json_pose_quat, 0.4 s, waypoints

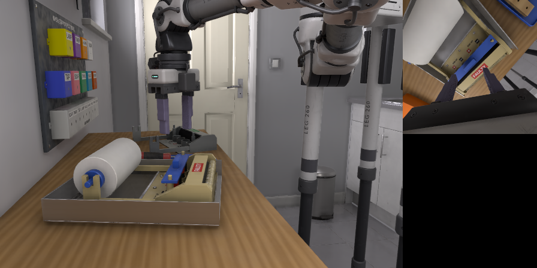R 585 -89 163, -1 -1 -100, -92 -40 1, 60. Base. Camera 861 565 278, -45 -87 -19, -89 46 -1
{"arm": {"position": [0.585, -0.089, 0.163], "rotation": [0.005, 0.836, -0.549, -0.002], "gripper": 0.060}, "base": [0.000, 0.000, 0.000]}

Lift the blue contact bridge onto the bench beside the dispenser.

{"arm": {"position": [0.584, -0.088, 0.130], "rotation": [0.005, 0.954, -0.300, -0.005]}}
